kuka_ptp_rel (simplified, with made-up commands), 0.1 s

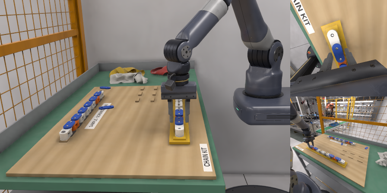R joints -44 43 82 0 55 -47, 410 338 66, 0 0 -100, 100 1 0, 40. Torso joints 505. Base. Camera 398 1256 422, 13 -95 -29, -99 -12 -5

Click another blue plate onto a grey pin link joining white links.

PTP_REL {A1 0.07, A2 -0.85, A3 -0.38, A4 0.00, A5 1.22, A6 -0.07}
